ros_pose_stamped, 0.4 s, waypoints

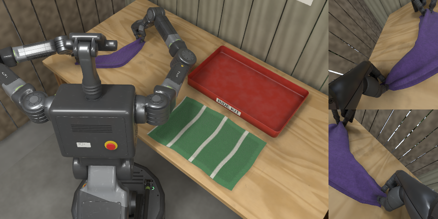R 690 -103 816, 0 1 -100, 53 85 0, 0, tips 15 29 124, 18 45 124, 6 43 66, -10 41 59, -21 40 53. L 525 189 816, 0 0 -100, -100 -2 0, 0, tips 15 -36 125, 17 -52 126, 6 -43 69, -10 -40 61, -21 -40 56. Base. Camera -640 -263 1968, 60 1 -80, 2 -100 0
right_pose: {position: {x: 0.6903, y: -0.1032, z: 0.8161}, orientation: {x: -0.274, y: -0.962, z: -0.002, w: 0.002}}
right_gripper: {position: 0.0004}
right_thumb: {thumb_x: 0.0148, thumb_y: 0.0289, thumb_z: 0.1237}
right_index: {index_x: 0.0176, index_y: 0.0454, index_z: 0.1237}
right_middle: {middle_x: 0.0064, middle_y: 0.0432, middle_z: 0.0665}
right_ring: {ring_x: -0.0099, ring_y: 0.0407, ring_z: 0.0590}
right_little: {little_x: -0.0211, little_y: 0.0398, little_z: 0.0535}
left_pose: {position: {x: 0.5250, y: 0.1887, z: 0.8157}, orientation: {x: 0.713, y: -0.701, z: 0.001, w: 0.001}}
left_gripper: {position: 0.0000}
left_thumb: {thumb_x: 0.0151, thumb_y: -0.0359, thumb_z: 0.1248}
left_index: {index_x: 0.0171, index_y: -0.0519, index_z: 0.1258}
left_middle: {middle_x: 0.0065, middle_y: -0.0433, middle_z: 0.0693}
left_ring: {ring_x: -0.0097, ring_y: -0.0401, ring_z: 0.0613}
left_little: {little_x: -0.0207, little_y: -0.0399, little_z: 0.0556}
base: {forward: 0.0000, left: 0.0000, turn_left: 0.000}

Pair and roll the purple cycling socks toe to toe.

right_pose: {position: {x: 0.6908, y: -0.1032, z: 0.8115}, orientation: {x: -0.273, y: -0.962, z: -0.003, w: 0.002}}
right_gripper: {position: 0.0000}
right_thumb: {thumb_x: 0.0178, thumb_y: 0.0588, thumb_z: 0.1132}
right_index: {index_x: 0.0227, index_y: 0.0209, index_z: 0.1096}
right_middle: {middle_x: 0.0064, middle_y: 0.0442, middle_z: 0.0631}
right_ring: {ring_x: -0.0099, ring_y: 0.0417, ring_z: 0.0563}
right_little: {little_x: -0.0211, little_y: 0.0404, little_z: 0.0515}
left_pose: {position: {x: 0.5251, y: 0.1823, z: 0.8458}, orientation: {x: 0.713, y: -0.701, z: -0.001, w: 0.001}}
left_thumb: {thumb_x: 0.0184, thumb_y: -0.0668, thumb_z: 0.1110}
left_index: {index_x: 0.0223, index_y: -0.0212, index_z: 0.1089}
left_middle: {middle_x: 0.0065, middle_y: -0.0433, middle_z: 0.0645}
left_ring: {ring_x: -0.0096, ring_y: -0.0405, ring_z: 0.0580}
left_little: {little_x: -0.0211, little_y: -0.0407, little_z: 0.0523}
base: {forward: -0.0001, left: 0.0002, turn_left: 0.000}
